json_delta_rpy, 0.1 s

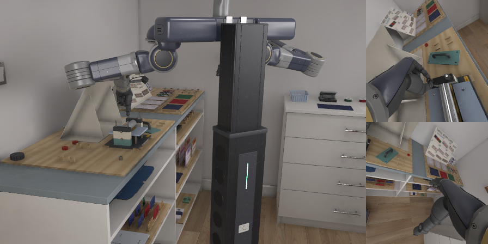R 390 -299 278, -1 0 -100, 94 35 -1, 96, tips 15 -25 115, 21 119 116, 4 119 117, -13 120 113, -28 116 93. L 477 210 130, 0 1 -100, -90 43 0, 4, tips 15 -33 124, 16 -58 125, 7 -45 63, -10 -43 56, -22 -42 51. Base. Camera -1162 776 569, 85 -45 -27, -46 -89 1

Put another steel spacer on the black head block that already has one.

{"left": {"position": {"x": -0.1, "y": 0.0, "z": -4.0}, "grip": 0.00, "thumb": {"thumb_x": 0.0, "thumb_y": 1.1, "thumb_z": 1.0}, "index": {"index_x": -0.6, "index_y": -3.0, "index_z": 1.3}}}
